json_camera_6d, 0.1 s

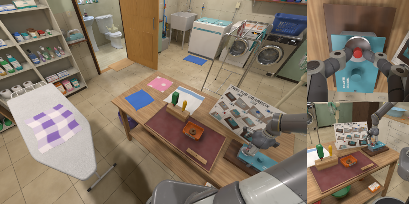R 595 293 780, -1 71 71, 66 -53 53, 19, tips 0 -23 176, 30 98 176, 0 20 178, -30 98 176. Base. Camera 1680, 0 -70 -72
{"arm": {"position": [0.595, 0.293, 0.780], "rotation": [-0.750, -0.475, 0.461, 0.662, -0.526, 0.534], "gripper": 0.019, "thumb": [0.000, -0.023, 0.176], "index": [0.030, 0.098, 0.176], "middle": [0.000, 0.020, 0.178], "ring": [-0.030, 0.098, 0.176]}, "base": [0.000, 0.000, 0.000]}

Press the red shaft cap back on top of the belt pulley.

{"arm": {"position": [0.595, 0.293, 0.780], "rotation": [-0.750, -0.475, 0.462, 0.662, -0.526, 0.534], "gripper": 0.023, "thumb": [0.000, -0.023, 0.176], "index": [0.030, 0.109, 0.169], "middle": [0.000, 0.022, 0.178], "ring": [-0.030, 0.110, 0.169]}, "base": [0.000, 0.000, 0.000]}
